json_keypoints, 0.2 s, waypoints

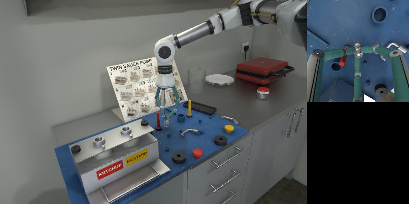R 335 -573 81, 0 0 -100, -66 75 0, 15, tips 0 -13 199, 13 8 199, -13 7 199. Base. Camera 381 203 525, 1 -90 -43, -100 2 -6
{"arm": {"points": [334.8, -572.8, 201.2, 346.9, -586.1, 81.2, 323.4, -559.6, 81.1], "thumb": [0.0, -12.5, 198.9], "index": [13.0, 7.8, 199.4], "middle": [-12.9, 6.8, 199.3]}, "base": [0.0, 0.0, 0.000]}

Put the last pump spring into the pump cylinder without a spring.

{"arm": {"points": [342.2, -564.1, 252.6, 349.3, -571.8, 132.7, 335.6, -556.3, 132.6], "thumb": [0.0, -2.2, 195.6], "index": [-1.4, -1.0, 193.7], "middle": [2.1, -0.1, 193.4]}}
